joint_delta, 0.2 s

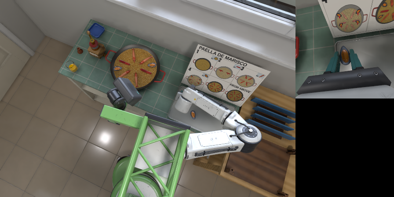R joints 72 92 -118 133 -145 60 85, 711 -85 847, 56 -4 -83, -7 -100 0, 33. Torso joints 404. Base. Camera 306 27 2004, 25 9 -96, 30 -95 0

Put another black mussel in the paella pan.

R498511503504507497505494 T502 B500500500
